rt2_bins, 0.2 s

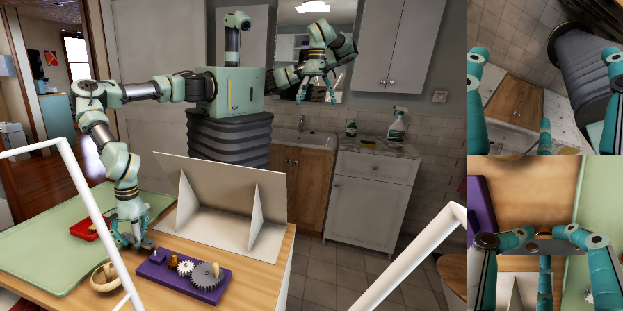R 293 -571 36, 0 -1 -100, -100 1 0, 33, tips 0 -24 146, 19 8 146, -26 15 147. L 359 134 405, 0 0 -100, 0 -100 0, 142, tips 0 82 147, 71 -41 147, -71 -41 147. Base. Camera 942 -725 526, -73 59 -34, 62 78 2

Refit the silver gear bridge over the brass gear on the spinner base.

0 128 128 137 128 128 128 222 128 128 128 128 128 128 128 128 128 128 128 128 128 128 128 0 128 128 128 128 128 128 128 128 128 128 128 128
